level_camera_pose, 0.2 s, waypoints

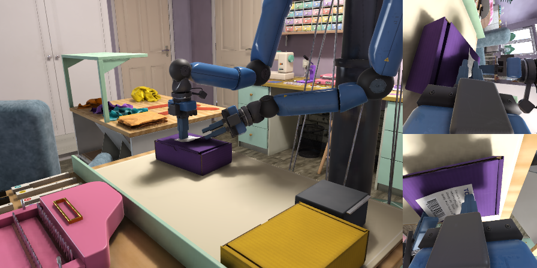R -73 327 1080, 0 100 -1, -73 0 69, 0. L 8 308 1025, -93 35 -13, -37 -84 39, 12. Base. Camera 423, -1 29 96, 100 3 0
R482582520500600499427500569000 L502577506407535487463416539012 B500500500

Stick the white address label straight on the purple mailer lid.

R482581520500600500427500569000 L506575506407535487463416539012
